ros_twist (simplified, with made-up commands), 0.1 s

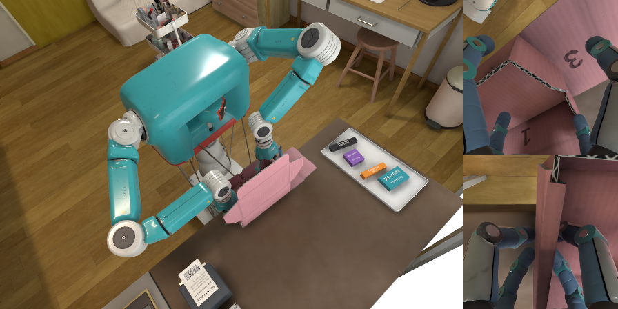R 348 -148 788, 0 6 -100, 73 68 4, 19, tips 0 -17 120, 16 0 120, 0 16 119, -16 0 120. L 341 73 823, 17 0 -98, -5 100 -1, 111, tips 0 63 123, 64 0 123, 0 -62 123, -65 0 122. Base. Camera 741 -309 1739, -49 28 -82, 66 74 -14

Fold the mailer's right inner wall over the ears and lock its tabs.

right_twist: {linear: {x: 0.000, y: 0.000, z: 0.000}, angular: {x: 0.00, y: 0.00, z: 0.00}}
right_gripper: {position: 0.020}
right_thumb: {thumb_x: 0.000, thumb_y: 0.000, thumb_z: 0.000}
right_index: {index_x: 0.000, index_y: 0.000, index_z: 0.000}
right_middle: {middle_x: 0.000, middle_y: 0.000, middle_z: 0.000}
right_ring: {ring_x: 0.000, ring_y: 0.000, ring_z: 0.000}
left_twist: {linear: {x: 0.000, y: 0.000, z: 0.000}, angular: {x: 0.00, y: 0.00, z: 0.00}}
left_gripper: {position: 0.111}
left_thumb: {thumb_x: 0.000, thumb_y: 0.000, thumb_z: 0.000}
left_index: {index_x: 0.000, index_y: 0.000, index_z: 0.000}
left_middle: {middle_x: 0.000, middle_y: 0.000, middle_z: 0.000}
left_ring: {ring_x: 0.027, ring_y: 0.000, ring_z: 0.013}
cmd_vel: {linear: {x: 0.000, y: 0.000}, angular: {z: 0.00}}
